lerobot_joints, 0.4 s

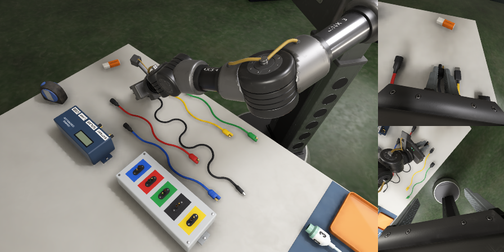R joints 147 -8 -133 100 -28 47 -157, 456 4 337, 0 0 -100, 0 -100 0, 110. L joints 75 24 -105 77 -23 1 -103, 649 53 16, 32 -62 -71, -89 -46 0, 16. Torso joints 777. Camera 648 705 660, -16 -58 -80, -98 22 3
{"right_j1.pos": 147.1, "right_j2.pos": -7.8, "right_j3.pos": -132.9, "right_j4.pos": 100.5, "right_j5.pos": -28.3, "right_j6.pos": 47.4, "right_j7.pos": -157.0, "right_grip.pos": 100, "left_j1.pos": 75.3, "left_j2.pos": 24.5, "left_j3.pos": -104.7, "left_j4.pos": 77.0, "left_j5.pos": -23.0, "left_j6.pos": 1.0, "left_j7.pos": -103.1, "left_grip.pos": 14, "t1.pos": 777.2}

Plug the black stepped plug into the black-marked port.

{"right_j1.pos": 147.2, "right_j2.pos": -7.8, "right_j3.pos": -132.8, "right_j4.pos": 100.5, "right_j5.pos": -28.3, "right_j6.pos": 47.4, "right_j7.pos": -156.9, "right_grip.pos": 100, "left_j1.pos": 77.2, "left_j2.pos": 25.1, "left_j3.pos": -104.1, "left_j4.pos": 79.1, "left_j5.pos": -24.8, "left_j6.pos": 0.5, "left_j7.pos": -101.6, "left_grip.pos": 0, "t1.pos": 777.2}
